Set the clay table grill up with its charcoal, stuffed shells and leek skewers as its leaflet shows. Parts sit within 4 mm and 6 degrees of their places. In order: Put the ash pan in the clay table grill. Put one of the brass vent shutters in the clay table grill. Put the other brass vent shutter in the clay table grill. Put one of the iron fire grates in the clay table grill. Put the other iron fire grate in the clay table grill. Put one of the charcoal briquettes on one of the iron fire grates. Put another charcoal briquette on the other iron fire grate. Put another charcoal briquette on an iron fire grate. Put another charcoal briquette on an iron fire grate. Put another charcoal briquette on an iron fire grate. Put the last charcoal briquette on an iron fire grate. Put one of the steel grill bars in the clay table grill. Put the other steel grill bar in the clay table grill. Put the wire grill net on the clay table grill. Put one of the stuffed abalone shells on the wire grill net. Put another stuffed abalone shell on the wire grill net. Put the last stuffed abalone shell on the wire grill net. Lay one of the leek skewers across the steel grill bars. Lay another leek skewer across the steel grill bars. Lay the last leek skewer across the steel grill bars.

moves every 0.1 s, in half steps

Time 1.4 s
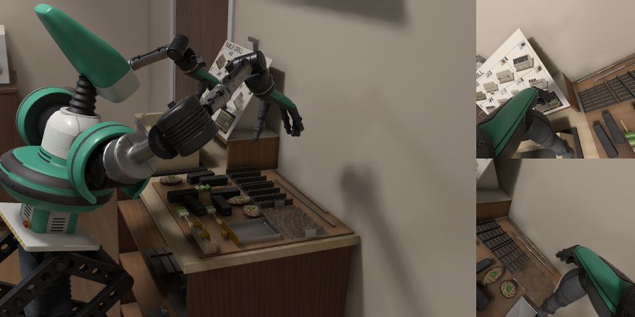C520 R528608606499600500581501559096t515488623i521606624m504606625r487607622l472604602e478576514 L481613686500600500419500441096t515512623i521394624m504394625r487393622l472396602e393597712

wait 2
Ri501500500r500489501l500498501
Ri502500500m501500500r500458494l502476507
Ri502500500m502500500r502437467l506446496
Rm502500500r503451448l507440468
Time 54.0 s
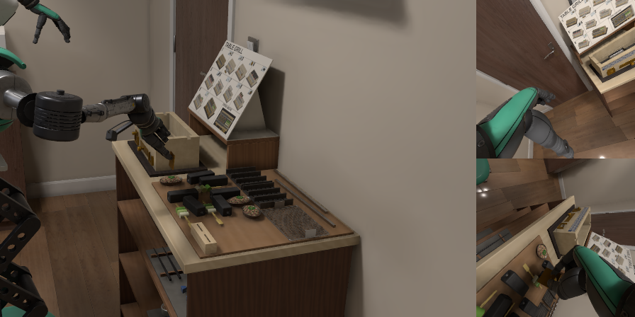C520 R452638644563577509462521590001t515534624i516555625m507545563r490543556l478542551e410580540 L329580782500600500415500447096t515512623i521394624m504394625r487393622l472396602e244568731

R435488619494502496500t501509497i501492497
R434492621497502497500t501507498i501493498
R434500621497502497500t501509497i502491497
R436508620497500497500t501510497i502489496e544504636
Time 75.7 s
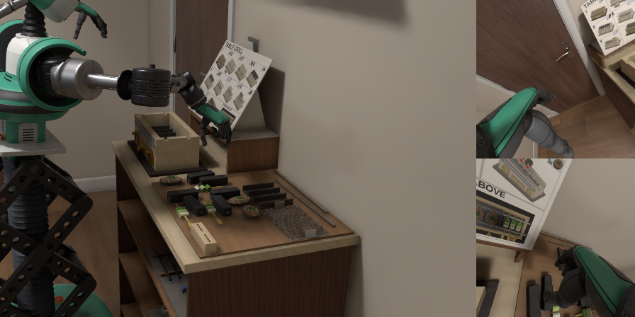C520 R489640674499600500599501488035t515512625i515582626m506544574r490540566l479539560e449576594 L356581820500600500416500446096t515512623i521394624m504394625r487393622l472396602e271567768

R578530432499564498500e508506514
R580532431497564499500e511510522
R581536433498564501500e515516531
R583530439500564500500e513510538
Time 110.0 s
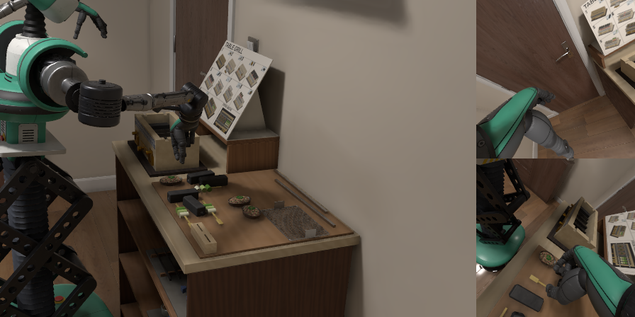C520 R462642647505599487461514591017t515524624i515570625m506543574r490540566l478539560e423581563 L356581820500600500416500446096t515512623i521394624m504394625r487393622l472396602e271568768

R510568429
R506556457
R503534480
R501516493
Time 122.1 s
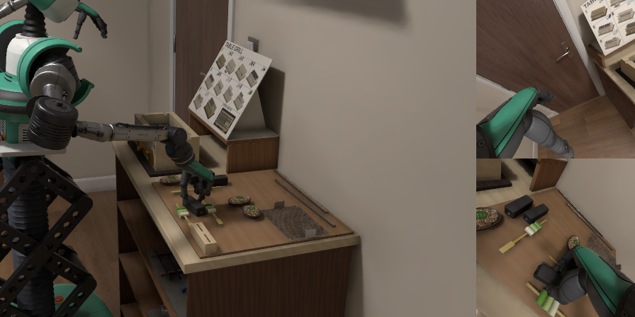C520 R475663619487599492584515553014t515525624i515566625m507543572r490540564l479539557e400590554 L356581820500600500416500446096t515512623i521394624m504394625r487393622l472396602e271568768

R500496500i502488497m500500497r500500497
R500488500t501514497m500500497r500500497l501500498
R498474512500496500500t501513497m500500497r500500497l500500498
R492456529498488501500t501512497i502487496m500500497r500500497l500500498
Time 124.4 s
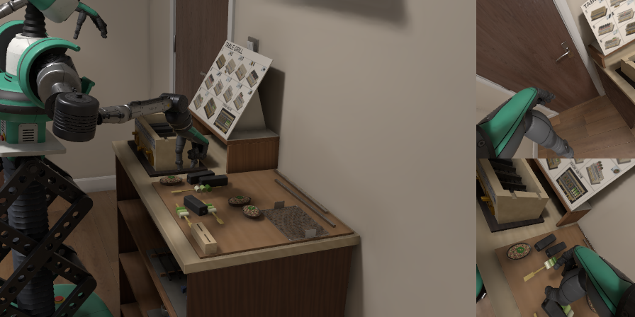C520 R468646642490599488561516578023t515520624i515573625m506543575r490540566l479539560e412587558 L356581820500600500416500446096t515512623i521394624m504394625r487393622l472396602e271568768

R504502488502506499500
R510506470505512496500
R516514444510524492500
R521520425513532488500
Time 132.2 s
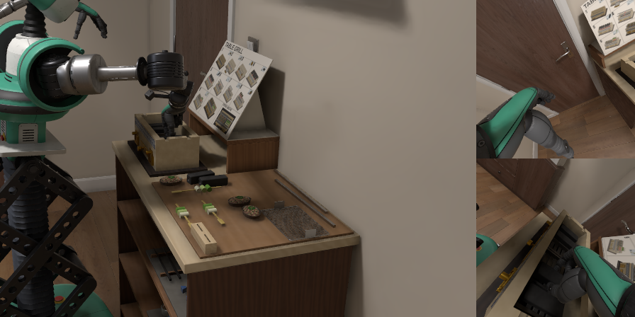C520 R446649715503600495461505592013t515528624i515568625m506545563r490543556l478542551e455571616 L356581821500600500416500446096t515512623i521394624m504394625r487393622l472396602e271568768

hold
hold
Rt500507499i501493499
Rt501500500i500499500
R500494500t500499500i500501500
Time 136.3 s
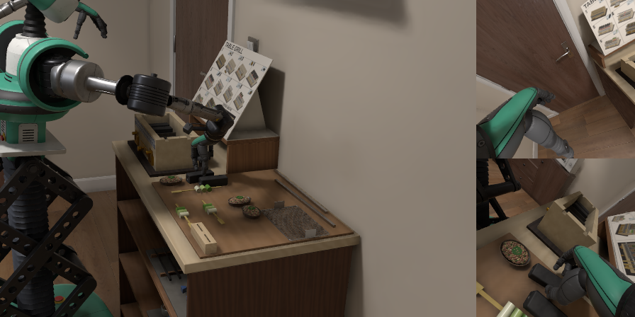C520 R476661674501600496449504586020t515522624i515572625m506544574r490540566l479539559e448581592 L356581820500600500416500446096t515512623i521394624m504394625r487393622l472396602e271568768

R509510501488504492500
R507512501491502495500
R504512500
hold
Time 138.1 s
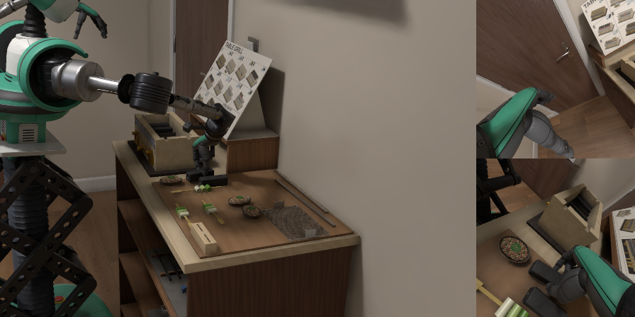C520 R477662674504599491450510586013t515526624i516567625m506544568r490540560l479540555e449581594 L356581820500600500416500446096t515512623i521394624m504394625r487393622l472396602e271568768

R496424506e491468484
R490396517500504500500m500500497r500501497l500501498
R480384532501504502500
R468392556501506502500m500500497l500501498
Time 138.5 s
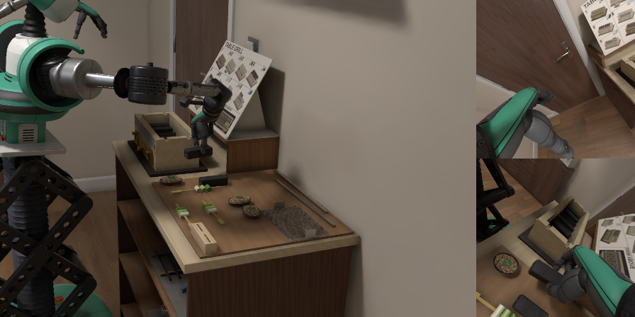C520 R475641678504600491453509587013t515526624i516567625m507544565r491541557l479541552e448575591 L356580820500600500416500446096t515512623i521394624m504394625r487393622l472396602e271568768

R456408578503506501500m500501498r499501499e513468532
R444436598503506501500e518464551
R436456610503506501500e524466566
R430476616503506501500m500500499r500502499l500501500e525472578
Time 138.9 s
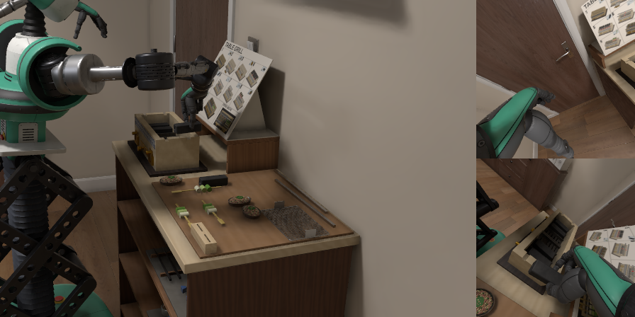C520 R463629698503600492456508590014t515526624i516567625m507545563r490542556l478541551e451568600 L356581820500600500416500446096t515512623i521394624m504394625r487393622l472396602e271567768

R428492617501506502500e523480590
R432498620503506501500e518480598
R432506620503506501500e512484605
R432512616504506500500e505488604
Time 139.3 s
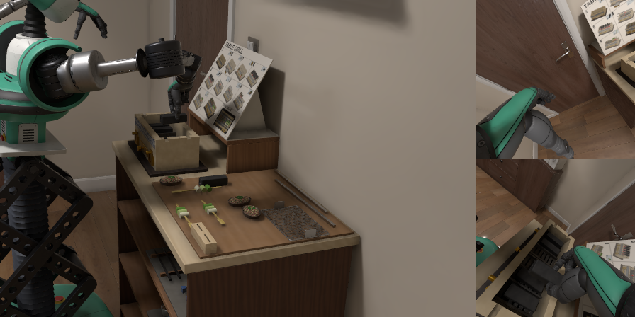C520 R451629719502600492460508591014t515526624i516567625m507545562r490543556l478542551e454564619 L356581821500600500416500446096t515512623i521394624m504394625r487393622l472396602e271568768

R437512607504506500500e496494597
R451510582e494498578
R468506556e494500550
R485504527e496498523
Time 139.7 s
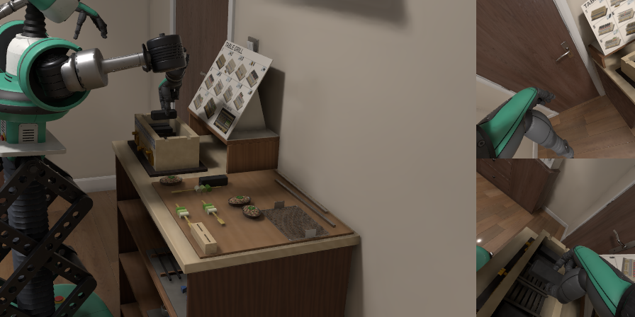C520 R440631737502600494462507592014t515526624i516567625m507545562r490543556l478542551e454563636 L356581821500600500416500446096t515512623i521394624m504394625r487393622l472396602e271568768

hold
hold
hold
hold
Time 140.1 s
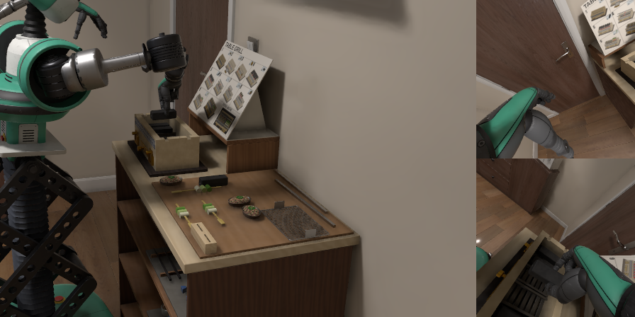C520 R440632737502600494462506592014t515526624i516567625m507545562r490543556l478542551e453563637 L356581820500600500416500446096t515512623i521394624m504394625r487393622l472396602e271568768

R500506500503502503500
R502516499504502505500
R504532499502502506500
R504544499501500504500
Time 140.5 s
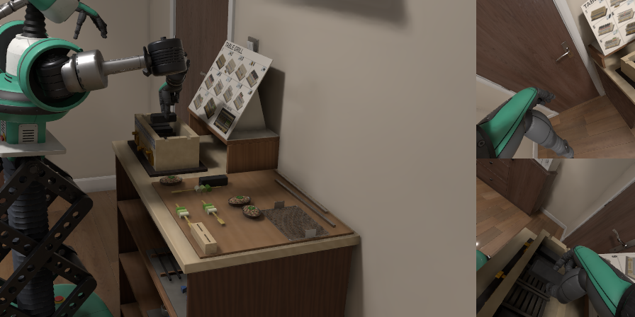C520 R440636737499600496463503593014t515526624i516567625m507545562r490543556l478542551e454565636 L356581820500600500416500446096t515512623i521394624m504394625r487393622l472396602e271568768

R500554500501500504500
R500554500
R500546500
R500536500e499510509
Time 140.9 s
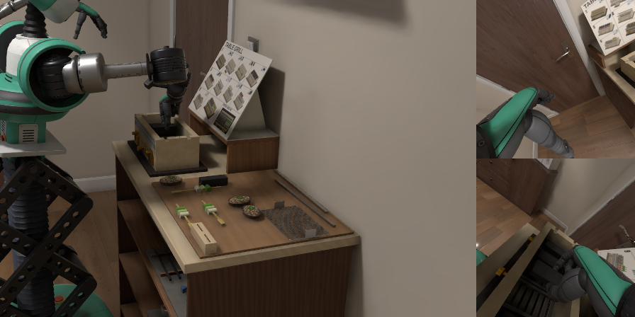C520 R440645737497600496463502593014t515526624i516567625m507545562r490543556l478542551e455571637 L356581821500600500416500446096t515512623i521394624m504394625r487393622l472396602e271568768

R500524500e499502507
R500512500e499500503
Re501506502
hold
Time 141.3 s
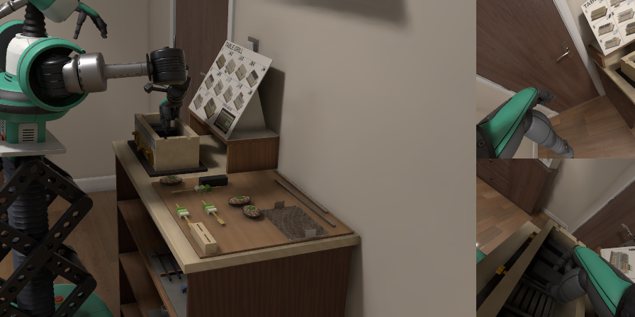C520 R440649737498600497463502593014t515526624i516567625m507545562r490543556l478542551e455572638 L356581821500600500416500446096t515512623i521394624m504394625r487393622l472396602e271567768

hold
hold
hold
Rt501507499i501493499
R499500498t499500500i500499500
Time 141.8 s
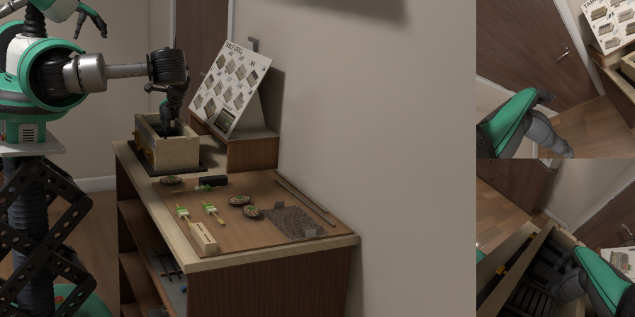C520 R440649737498600497463502593014t515526624i516567625m507545562r490543556l478542551e455572638 L356581821500600500416500446096t515512623i521394624m504394625r487393622l472396602e271568768

R500496500t500499500i500501500
R500486500t500499500i500501500
R502468499
R504448494t500499500i500501500m500499504r500499502l500499501
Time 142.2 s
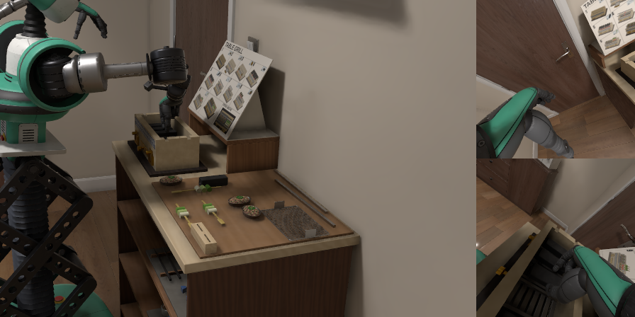C520 R440647737498600497463502593016t515525624i516568625m507545562r490543556l478542551e455571637 L356581821500600500416500446096t515512623i521394624m504394625r487393622l472396602e271568768

R516436476m500498507r500498506l501498505
R531436449i500501500m500498507r500499504l500499503e502472441
R550450420500500500500m500500506r500497504l501499505e502480413
R562470397502500499500m500500502r500498504l501499504e499496401
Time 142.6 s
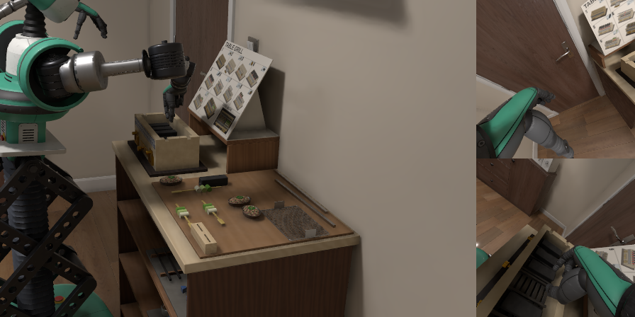C520 R446634729498600497463502593016t515524624i516569625m507543570r490541561l478540555e455566627 L356581821500600500416500446096t515512623i521394624m504394625r487393622l472396602e271568768

R572488385m500500502e494514388
R575496381m500500502r500500502l500500502e487520393
R575506380r500500502l500500501e481524400
R575508381m500501502e476522408
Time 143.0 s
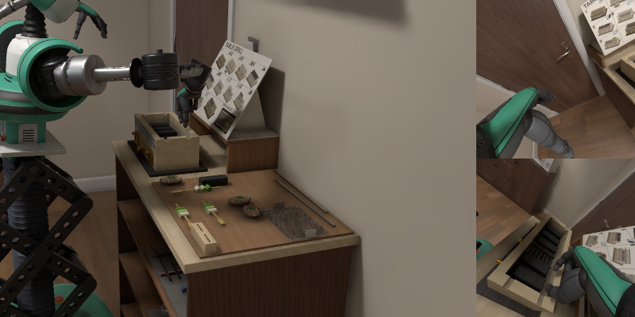C520 R460632706498600499463501593016t515524624i516569625m507543573r490539565l479539559e453570605 L356581820500600500416500446096t515512623i521394624m504394625r487393622l472396602e271568768

R575514381500498500500r500501501e472520421 Le500498500
R575518381e472522431
R574526384e472518440
R570544386e478522455
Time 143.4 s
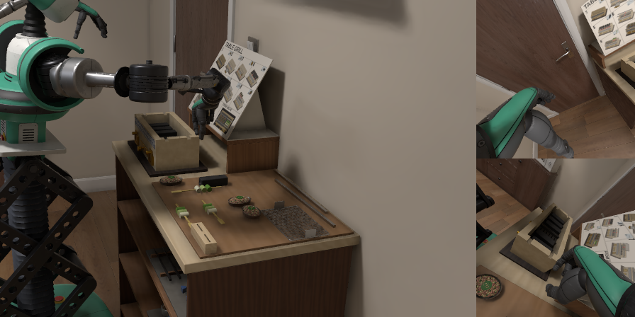C520 R475636683498600499462500593017t515524624i516569625m507544574r490540566l479539559e447574590 L356580820500600500416500446096t515512623i521394624m504394625r487393622l472396602e271568768

R562560402499500498500
R550580422
R535580447
R520566468500500500500
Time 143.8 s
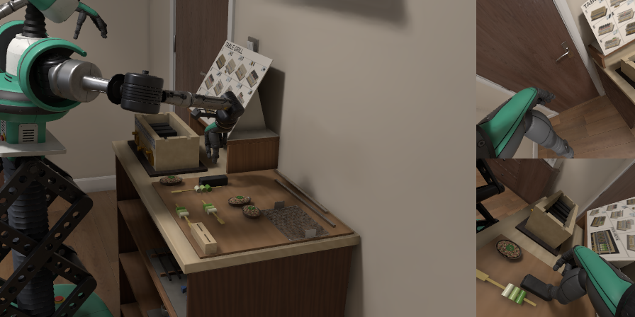C520 R486650666499600499462500593017t515524624i516569625m507544574r490540566l479539559e445579586 L356581820500600500416500446096t515512623i521394624m504394625r487393622l472396602e271568768

R507540486
R501518497
R500504500
hold
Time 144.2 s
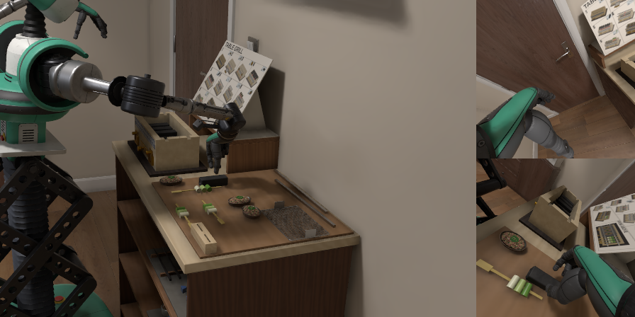C520 R487655665499600500462500593017t515524624i516569625m507544574r490540566l479539559e445581586 L356581821500600500416500446096t515512623i521394624m504394625r487393622l472396602e271568768

hold
R500508500t500496500i499504500
R500518500
R500532500
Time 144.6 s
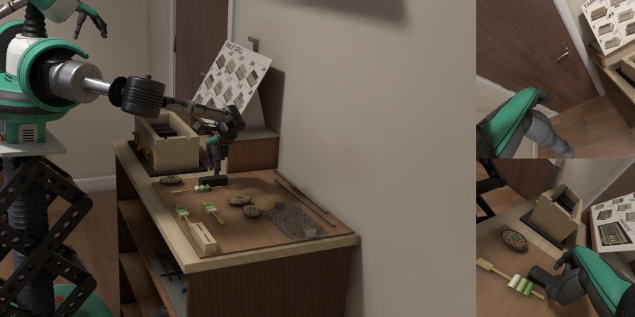C520 R487658665499600500462500593022t515521624i515573626m507544574r490540566l479539559e446581587 L356581820500600500416500446096t515512623i521394624m504394625r487393622l472396602e271568768

R500538500i500501500
R500534500
R500520500e506500509
R500508500
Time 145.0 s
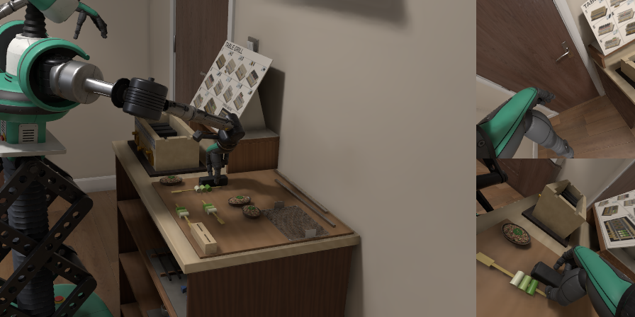C520 R487664665499600500462500593023t515520624i515573626m507544574r490540566l479539559e446583588 L356581820500600500416500446096t515512623i521394624m504394625r487393622l472396602e271568768

hold
hold
hold
Rt500503500i500497500
Rt500505500i500494500
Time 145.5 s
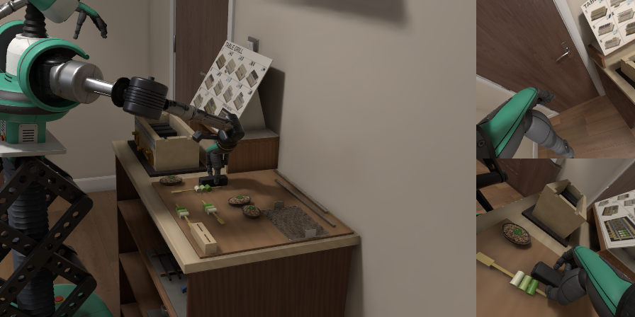C520 R487664665499600500462500593022t515521624i515573626m507544574r490540566l479539559e447583589 L356581820500600500416500446096t515512623i521394624m504394625r487393622l472396602e271568768

Rt500505500
Rt500504500i500494500
Rt500504500i500494500
Rt500502499i500496499
Rt500508498i501491497m500500498r500500498l500500498
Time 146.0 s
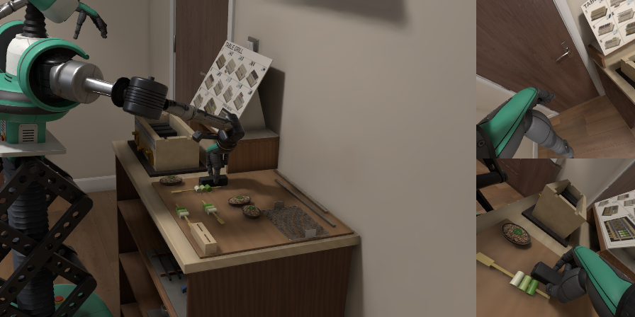C520 R487664665499600500462500593015t515525625i515567626m507544574r490540566l479539559e447582589 L356581820500600500416500446096t515512623i521394624m504394625r487393622l472396602e271568768

Rt501514497i502487496m500500497r500500497
R500498500t501515496i502487496m500500497r500500497l501500497
R500492500t501515496i502487496m500500497r500500497
R500480500i502486496m500500497r500500497l501501498
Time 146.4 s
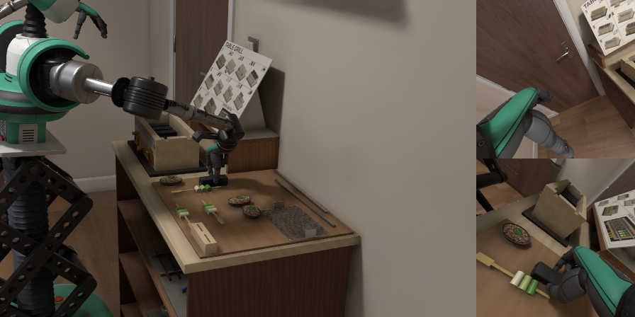C520 R487663665499600500462500593013t515526624i515566625m507544571r490540562l479539556e447582588 L356581820500600500416500446096t515512623i521394624m504394625r487393622l472396602e271568768

R497454503m500500497r500500497l500500498
R493426509497500499500m500500497r500500497l500500498
R481404527
R468396545497500499500m500500497r500501497l500501498
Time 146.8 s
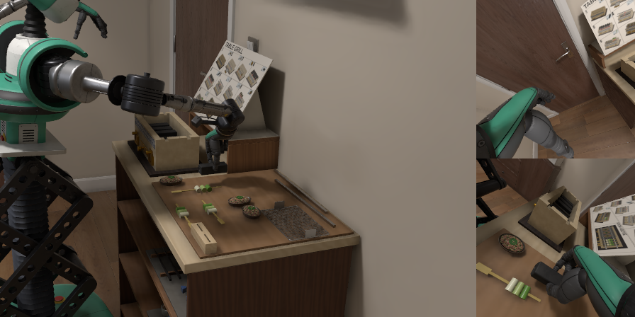C520 R485651667500600499462501593013t515526624i515566625m507544567r490540559l479540554e445579586 L356580820500600500416500446096t515512623i521394624m504394625r487393622l472396602e271568768

R451406567497500499500e507468512
R439420585496500500500m500500497l500501498e512464523
R430440599496500500500m500501498r499501499e520468539
R424454606497500499500e526474554
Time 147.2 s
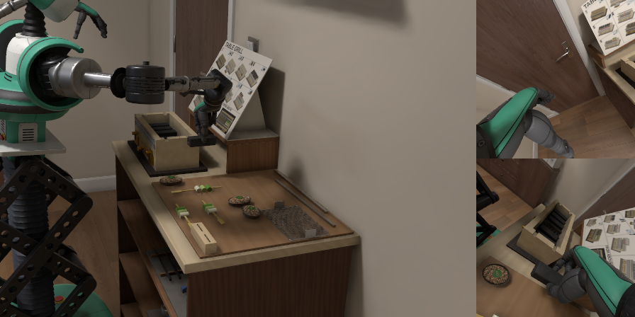C520 R474634682501600496463504593013t515526624i515566625m507544563r490541557l478541552e447573590 L356580820500600500416500446096t515512623i521394624m504394625r487393622l472396602e271567768

R421470609497500499500e526476561
R422474611497500499500r500502499l500501499e527468573
R420482612
R419488610497500499500
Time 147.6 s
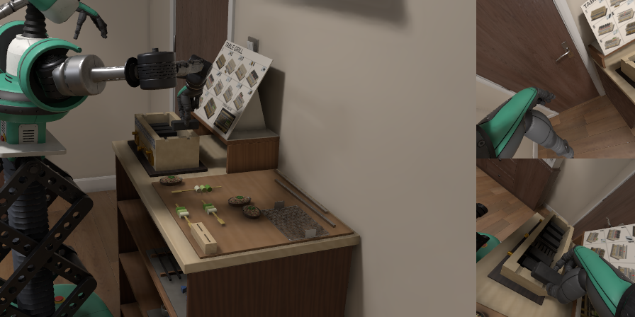C520 R459629704501600494463507592014t515526624i515566625m507545563r490543556l478542551e452567605 L356581820500600500416500446096t515512623i521394624m504394625r487393622l472396602e271568768

R422500607e515476597
R431512597499500498500
R448518570
R468520545
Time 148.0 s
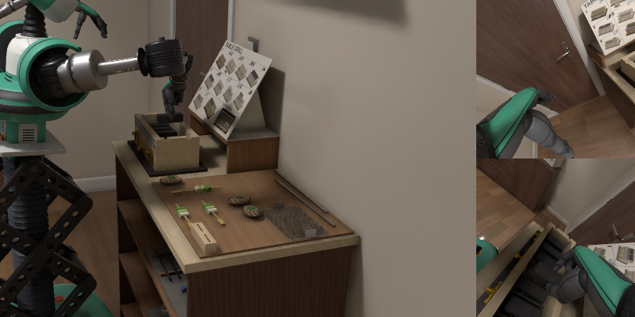C520 R445631723502600492462509592014t515526624i515566625m507545563r490543556l478542551e455563623 L356581821500600500416500446096t515512623i521394624m504394625r487393622l472396602e271568768

R489512520500500500500
R498506505
hold
hold
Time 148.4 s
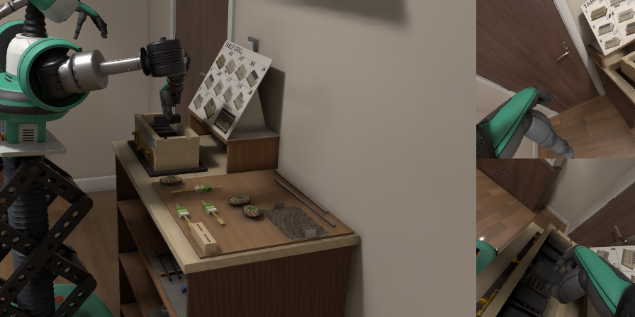C520 R443632725502600492462509592014t515526624i515566625m507545563r490543556l478542551e455564626 L356581820500600500416500446096t515512623i521394624m504394625r487393622l472396602e271568768

hold
R499506498504500500500
R499514498509500501500
R499532498511500500500
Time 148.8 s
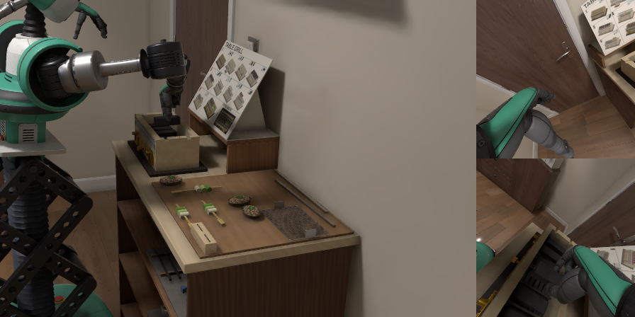C520 R443634725502600496462505593014t515526624i515566625m507545563r490543556l478542551e455565624 L356581821500600500416500446096t515512623i521394624m504394625r487393622l472396602e271568768

R499544498508500499500e503518497
R499554498e503516501
R500552500
R498546501
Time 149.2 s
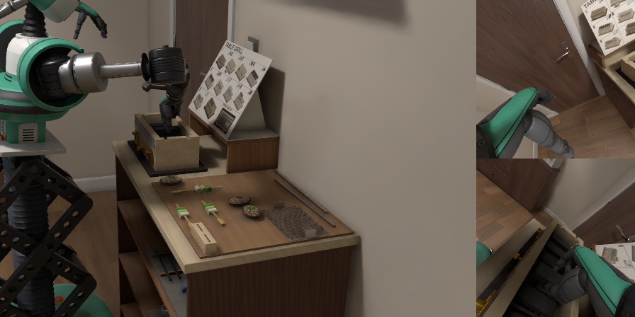C520 R443645725502600498462503593014t515526624i515566625m507545563r490543556l478542551e456569625 L356581821500600500416500446096t515512623i521394624m504394625r487393622l472396602e271568768

R500536500
R500522500
R499512498
hold
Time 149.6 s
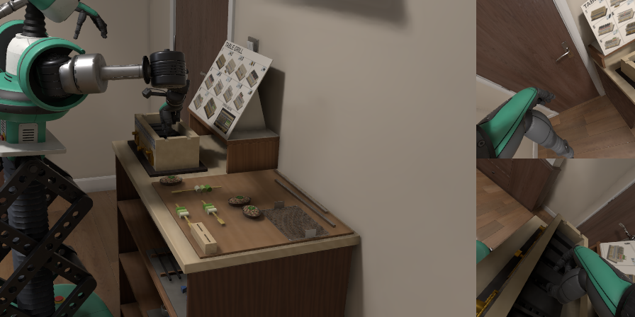C520 R443649725503600498462503593014t515526624i515566625m507545563r490543556l478542551e456572626 L356581820500600500416500446096t515512623i521394624m504394625r487393622l472396602e271568768

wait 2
Rt500507498i501493498
Rt500499500i500499500
R500500500i500501500
Rt500499500i500502500
R500496500
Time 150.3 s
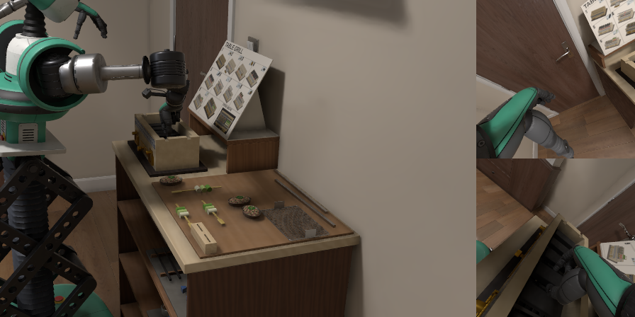C520 R443649725503600498462503593016t515525624i515568625m507545563r490543556l478542551e456572626 L356581821500600500416500446096t515512623i521394624m504394625r487393622l472396602e271568768

R500486500i500501500m500500501
R500472500i500501500m500499502r500499502l500499501
R500456500i500501500m500499505r500498504l500498504
R500450500m499500506r500497505l501497504e497476493
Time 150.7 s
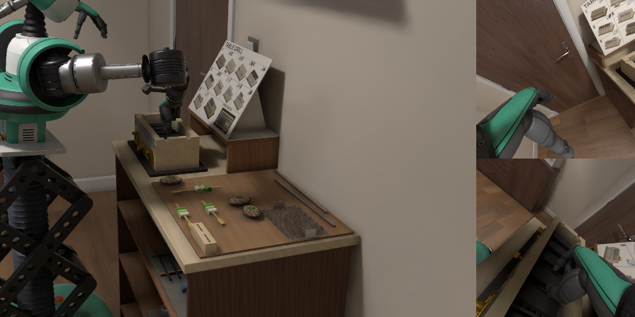C520 R443644725503600498462503593017t515524624i515569625m507544566r490542558l478541552e456570624 L356581821500600500416500446096t515512623i521394624m504394625r487393622l472396602e271568768

R498456501m499500506r500499506l501499505e497478493
R497474499m500500502e498484494
R500486500m500500502r500501503l500500503
Rm500500502r500500502
